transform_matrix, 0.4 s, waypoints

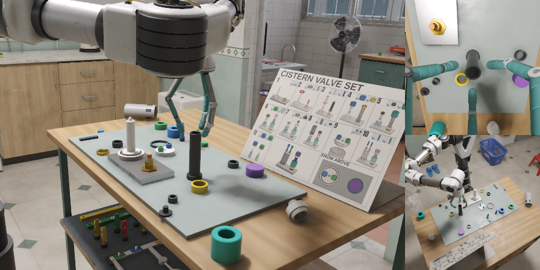R 445 -335 947, 0 0 -100, 80 -61 0, 56, tips 0 -34 199, 30 17 199, -30 17 200. Base. Camera -204 -1025 1240, 66 68 -31, 72 -69 3
matrix: 0.606 0.795 -0.002 0.445 0.795 -0.606 -0.001 -0.335 -0.002 -0.001 -1.000 0.947; gripper: 0.056; thumb: 0.000 -0.034 0.199; index: 0.030 0.017 0.199; middle: -0.030 0.017 0.200
base: 0.000 0.000 0.000

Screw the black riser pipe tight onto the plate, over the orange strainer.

matrix: 0.606 0.795 -0.001 0.446 0.795 -0.606 -0.001 -0.334 -0.002 0.000 -1.000 0.931; gripper: 0.040; thumb: 0.000 -0.027 0.199; index: 0.023 0.014 0.199; middle: -0.021 0.012 0.200
